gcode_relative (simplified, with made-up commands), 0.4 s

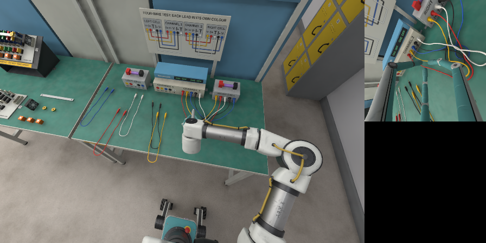R 697 34 114, 81 9 -59, -58 -6 -81, 18, tips 0 -15 200, 13 7 200, -13 7 200. Base. Camera 231 -5 889, 47 10 -88, 20 -98 -1

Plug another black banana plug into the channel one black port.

G91 G1 X-0.2 Y2.0 Z0.5 A-0.3 B0.0 C0.1 S18.2
M100 (base) 24.8 108.1 -0.1
